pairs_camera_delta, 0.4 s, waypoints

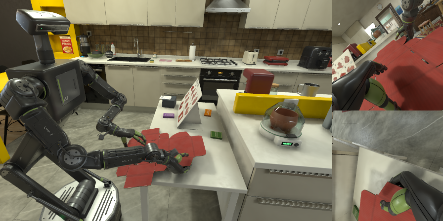R 107 245 869, 65 -15 75, 29 95 -6, 23, tips 16 26 125, 21 64 126, 4 64 125, -12 64 122, -28 70 109. L -179 210 1021, 44 83 35, -90 38 23, 96, tips 15 12 123, 21 -106 124, 4 -107 125, -13 -107 122, -28 -104 102. Base. Camera 1394, 2 -90 -43

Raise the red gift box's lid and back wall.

R: position x=+0 y=+0 z=+0 grip=-16 thumb thumb_x=+0 thumb_y=+8 thumb_z=+0 index index_x=+0 index_y=-11 index_z=-1 middle middle_x=+0 middle_y=-8 middle_z=+0 ring ring_x=+0 ring_y=-10 ring_z=+0 little little_x=+0 little_y=-10 little_z=+0 | L: position x=+3 y=-7 z=-3 rotation rx=+0.9 ry=-4.9 rz=+10.2 thumb thumb_x=+0 thumb_y=+0 thumb_z=+0 index index_x=+0 index_y=+0 index_z=+0 middle middle_x=+0 middle_y=+0 middle_z=+0 | base forward=+0 left=+0 turn_left=+0.0
